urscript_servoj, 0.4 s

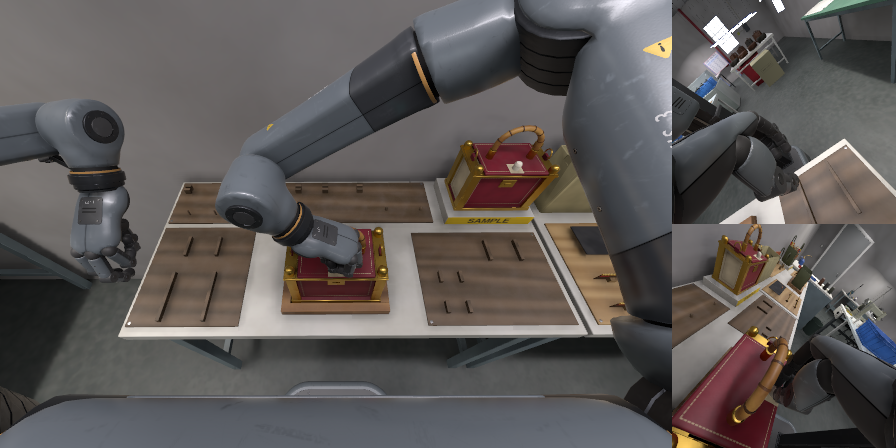R joints 114 22 -109 99 -67 91 0, 357 0 949, 0 0 -100, -8 -100 0, 1, tips 17 37 123, 24 53 125, 6 56 124, -13 40 67. L joints 83 97 -102 105 -67 101 19, 352 370 971, 0 1 -100, 100 1 0, 32, tips 17 -23 123, 26 -71 125, 6 -71 125, -13 -41 66. Torso joints 661. Base. Head 0 55. Camera 122 0 1404, 57 0 -82, 0 -100 0
servoj([1.9838, 0.3886, -1.9003, 1.7204, -1.1610, 1.5908, -0.0003]) # right
rq_move(251) # right
set_thumb([0.017, 0.037, 0.123]) # right
set_index([0.024, 0.053, 0.125]) # right
set_middle([0.006, 0.056, 0.124]) # right
set_ring([-0.013, 0.040, 0.067]) # right
servoj([1.4507, 1.7004, -1.7770, 1.8321, -1.1722, 1.7564, 0.3298]) # left
rq_move(171) # left
set_thumb([0.017, -0.023, 0.123]) # left
set_index([0.026, -0.071, 0.125]) # left
set_middle([0.006, -0.071, 0.125]) # left
set_ring([-0.013, -0.041, 0.066]) # left
set_torso([0.661])
set_base([0.000, 0.000, 0.0000])
set_head([-0.0009, 0.9604])

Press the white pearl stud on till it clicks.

servoj([1.9670, 0.3674, -1.9124, 1.6998, -1.1714, 1.5807, 0.0033]) # right
rq_move(255) # right
set_thumb([0.018, 0.043, 0.122]) # right
set_index([0.024, 0.049, 0.124]) # right
set_middle([0.006, 0.053, 0.124]) # right
set_ring([-0.013, 0.040, 0.066]) # right
servoj([1.4498, 1.6956, -1.7773, 1.8251, -1.1714, 1.7573, 0.3268]) # left
rq_move(172) # left
set_base([0.000, 0.000, 0.0001])
set_head([0.0012, 0.9598])
